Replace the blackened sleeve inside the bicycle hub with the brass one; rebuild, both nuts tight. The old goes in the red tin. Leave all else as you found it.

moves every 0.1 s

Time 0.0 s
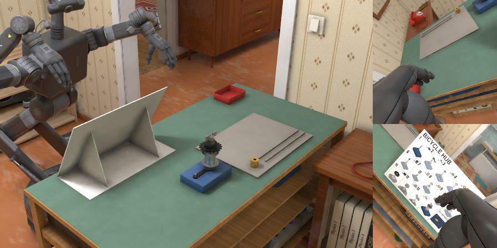C529 R380674647500600500589500454096t515488623i521606624m504606625r487607622l472604602e302678646 L471694732500600500411500546096t515512623i521394624m504394625r487393622l472396602e457673818

R499499502 L499499501
hold
Li501500500r500511501l500502501
R500498501 L500499502i502500500m501500500r500542494l502524507
Li502500500m502500500r502564467l506554496
Lr503551448l507561468
Lr502524456l504538454
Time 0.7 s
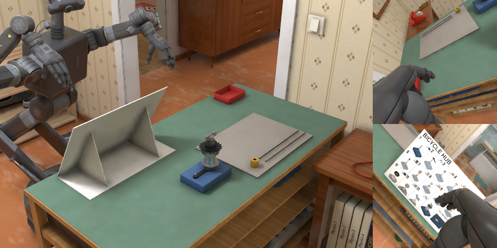C529 R380674647500600500589500454096t515488623i521606624m504606625r487607622l472604602e302678646 L471694732500600500411500546096t515512623i523394624m506394625r489457591l477450598e457673818

Lr501504479l502511463
Ll500500484
Lr500499495l501500494
hold
Ri501500500r500489501l500498501
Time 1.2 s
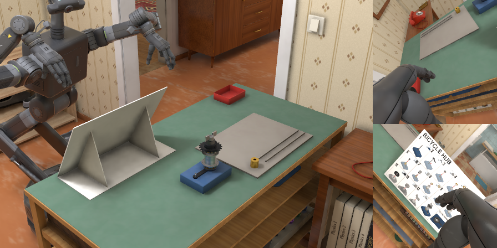C529 R380674647500600500589500454096t515488623i521606624m504606625r487607622l472604602e302678646 L471694732500600500411500546096t515512623i523394624m506394625r490460567l479461560e457673818

Ri502500500m501500500r500458494l502476507
Rm502500500r502437467l506446496
Rm502500500r503449447l507439468
Ri501500500r502476456l505461455
Rr501496479l501489465
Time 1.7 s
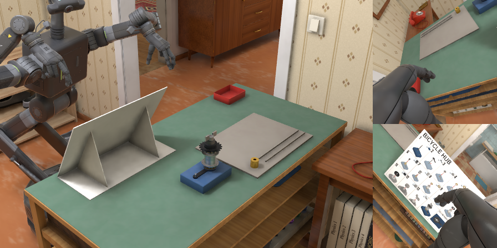C529 R380674647500600500589500454096t515488623i523605624m506606625r490540574l479538577e302678646 L471694732500600500411500546096t515512623i523394624m506394625r490460566l479461559e457673818

Rl500501483
Rr500500498
R499495502r500501496l501500497 L499494502e501505496
R497487503499500499500e505496498 L498485502499500499500e501509491
R497478503r500500498e513494495 L497478502e499508487
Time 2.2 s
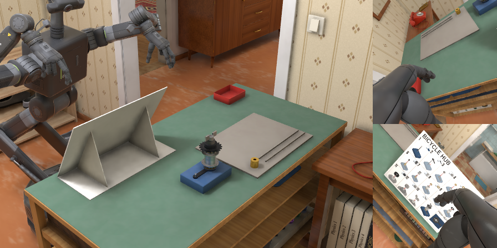C529 R380671648501600500589499455096t515488623i524605624m506606625r490540567l479539560e303677645 L471691732500600500411500546096t515512623i523394624m506394625r490460566l479461559e457675816

R498475502r500500499e518492494 L498475502e496505485
R500477501e516489496 L500478501e494502485
R502483500e512490498 L502484501e494503486
R502491500500500501500e513498497 L502494500501500501500e495511485
R502498501e512505497 Le498513489
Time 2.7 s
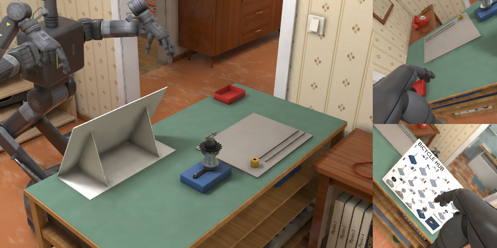C529 R380661647501600500589499454096t515488623i524605624m506606625r490540566l479539560e310673643 L471681732500600500411500546096t515512623i523394624m506394625r490460566l479461559e454678809

hold
R500498501500500500500 L500498502
hold
R498498503i500498501 Li501502501
R500499503500504500500t500506501i500491501m500494500 L500495515t500494501i501509501m500506500e502495514
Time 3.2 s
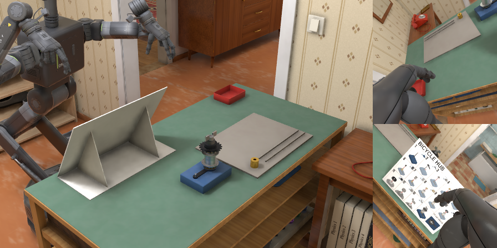C529 R380662647500600500589500454096t515488623i524605624m506606625r490540566l479539560e312674643 L471682732500600500411500546096t515512623i523395624m506394625r490460566l479461559e454679808

R502499503500511500500t500511501i500486501m500488500e502494499 L503490535t500489501i500514501m500512500e504486537
R504498505500515500500t500511501i500488500m500488500 L504486550t500489501i500512500m500512500e502477554
R503497505499516500500t500512500i500490500m500488500e501489501 L504485554t500488500i500510500m500512500e497473560
R503498504500516500500t500512500i500496500m500489500e497485503 L503485552t500487500i500511500m500512500e492475557
R502498503500516500500t500506500i500496500m500495500e496482504 L503485551t500487500i500505500m500512500e490485550
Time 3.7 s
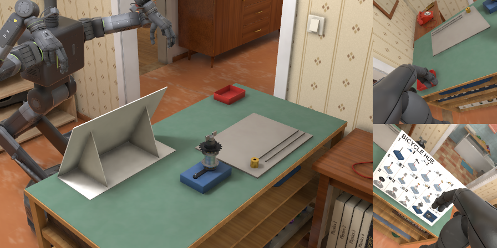C529 R382662649500600500575500434069t515505624i524588626m506589625r490540566l479539560e313669644 L473676755500600500411500546068t515495624i524414626m506411625r490460566l479461559e454669834

R503499502500517500500t500505500i500497500m500495500e497481504 L503485552t500494500i500504500m500505500e490494545
R504498503500516500500t501514499i500493500m500494499r500500499l500500499e498480505 L504484552t500496500i500503500m500504500e488499541
R503498504500516500500t500502500i500498500m500498500r500501500e498478506 L504485552t500494500i500505500m500503500r500500499
R503498504499516500500t501515499i500492499m500492499r500500499l500500499e499477507 L503485552t501476496i499513498m500512497r500500497l500499498
R503498503499516500500t499494501i500502500m500502501r500500501l500500501e499478507 L503485552t500493499i500504499m500504499r500500499l500499500
